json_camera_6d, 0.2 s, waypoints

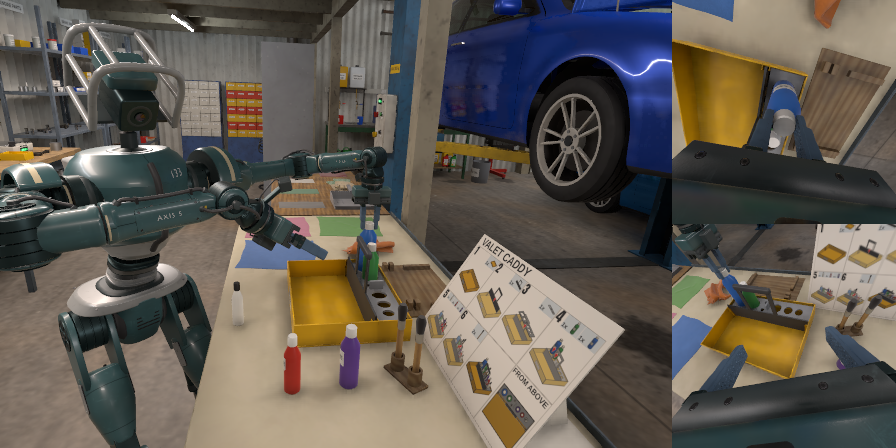R -67 44 873, 62 42 66, 61 27 -74, 110. L 102 4 1252, -5 95 31, 99 -1 17, 29. Base. Camera 588, 4 -95 -31
{"right": {"position": [-0.067, 0.044, 0.873], "rotation": [0.488, -0.868, 0.091, 0.614, 0.267, -0.743], "gripper": 0.110}, "left": {"position": [0.102, 0.004, 1.252], "rotation": [-0.163, -0.312, 0.936, 0.986, -0.008, 0.169], "gripper": 0.029}, "base": [0.000, 0.000, 0.000]}

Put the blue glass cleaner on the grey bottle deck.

{"right": {"position": [-0.067, 0.044, 0.873], "rotation": [0.487, -0.868, 0.091, 0.614, 0.267, -0.743], "gripper": 0.110}, "left": {"position": [0.101, 0.008, 1.254], "rotation": [-0.163, -0.313, 0.936, 0.986, -0.008, 0.169], "gripper": 0.021}, "base": [0.000, 0.000, 0.000]}
